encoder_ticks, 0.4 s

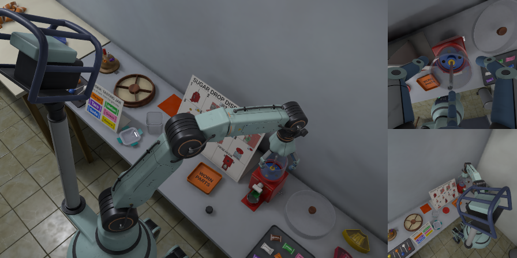R joints 29 25 67 5 78 109, 490 -265 225, 0 0 -100, -76 -65 0, 102, tips 0 -59 147, 51 29 147, -51 29 147. Torso joints 180. Base. Camera -220 -511 1324, 44 41 -80, 69 -72 1
2381,2334,2816,2109,2935,3290,102,0,-59,147,51,29,147,-51,29,147,180,0,0,2048

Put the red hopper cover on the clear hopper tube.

2387,2328,2726,2108,3030,3293,103,0,-59,147,52,30,147,-52,29,147,180,0,0,2048
